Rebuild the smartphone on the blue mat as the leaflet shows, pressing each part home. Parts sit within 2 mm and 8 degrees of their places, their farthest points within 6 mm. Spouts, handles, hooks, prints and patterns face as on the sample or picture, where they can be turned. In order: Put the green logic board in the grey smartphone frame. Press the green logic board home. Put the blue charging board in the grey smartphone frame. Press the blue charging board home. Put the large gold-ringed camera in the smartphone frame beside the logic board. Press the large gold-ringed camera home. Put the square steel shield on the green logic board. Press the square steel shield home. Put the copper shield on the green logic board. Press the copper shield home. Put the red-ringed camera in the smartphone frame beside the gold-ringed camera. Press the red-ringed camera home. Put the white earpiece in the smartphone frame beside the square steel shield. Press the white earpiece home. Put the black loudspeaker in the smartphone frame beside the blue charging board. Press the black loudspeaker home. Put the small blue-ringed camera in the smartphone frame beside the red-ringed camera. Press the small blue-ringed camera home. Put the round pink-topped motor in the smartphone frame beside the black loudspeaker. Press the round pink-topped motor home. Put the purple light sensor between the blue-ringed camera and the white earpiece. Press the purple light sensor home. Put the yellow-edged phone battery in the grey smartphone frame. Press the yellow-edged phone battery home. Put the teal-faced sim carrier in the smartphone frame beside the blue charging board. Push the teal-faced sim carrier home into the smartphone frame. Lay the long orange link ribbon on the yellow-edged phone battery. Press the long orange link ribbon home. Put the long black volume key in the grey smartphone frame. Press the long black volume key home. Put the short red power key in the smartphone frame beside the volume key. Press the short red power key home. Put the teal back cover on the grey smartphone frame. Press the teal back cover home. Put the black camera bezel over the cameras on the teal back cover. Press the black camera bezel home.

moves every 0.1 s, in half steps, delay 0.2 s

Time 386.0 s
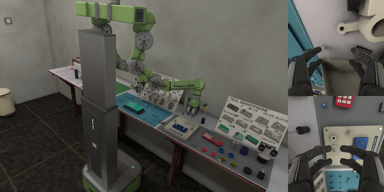C526 R602676536500600500436500423018t519483631i518517631m482517630r482483631e524611531 L505694666510595470572514568075t519546647i518454647m482454647r482546647e452614627

L459500483
L460500481
L459500483
R498498499 L459498483
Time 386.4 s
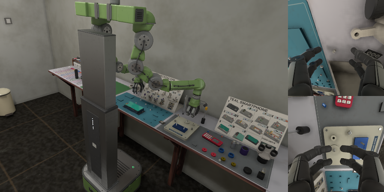C526 R602676536500600500436500423018t519483631i518517631m482517630r482483631e524611531 L498694662510595470572514568075t519546647i518454647m482454647r482546647e446618621

L459498487
L457500491
L456500497
L458500503
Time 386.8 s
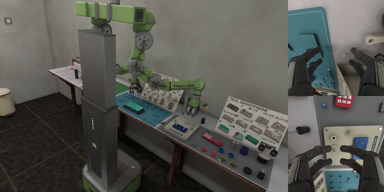C526 R602676536500600500436500423018t519483631i518517631m482517630r482483631e524611531 L490694659510595470572514568075t519546647i518454647m482454647r482546647e440621615

L459500505
L460500506
L466498509
L470500509
